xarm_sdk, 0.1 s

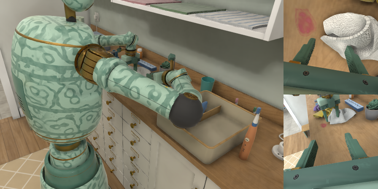R 413 -131 173, 19 93 -31, 98 -20 1, 59. L 483 186 44, 0 -1 -100, 99 15 -1, 64. Base. Camera -200 -855 600, 52 70 -49, 81 -58 3
right.set_servo_cartesian([413.0, -131.0, 173.3, 178.5, -72.0, 79.8])
right.set_gripper_position(460)
left.set_servo_cartesian([483.2, 185.7, 44.1, -179.7, 0.3, 98.4])
left.set_gripper_position(498)
base.move(0.0, 0.0, 0.0)

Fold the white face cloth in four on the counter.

right.set_servo_cartesian([412.9, -130.9, 173.3, 178.5, -72.0, 79.8])
left.set_servo_cartesian([483.8, 186.5, 42.1, -179.7, 0.3, 97.9])
left.set_gripper_position(475)
